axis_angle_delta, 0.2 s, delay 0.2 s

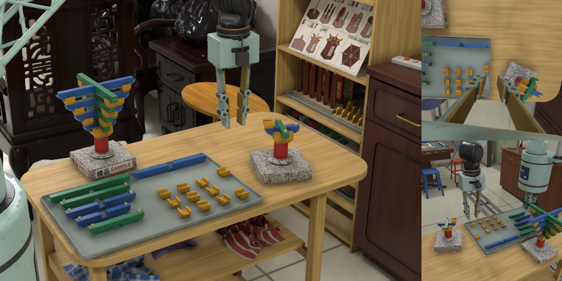R 839 419 188, 1 0 -100, 100 -9 1, 36. Base. Camera -79 -1015 923, 46 78 -43, 86 -51 -1

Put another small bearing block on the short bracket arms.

position: -2.6 0.7 -8.3; rotation: 0.00 0.06 1.00 11.6
base: 0.0 0.0 0.0
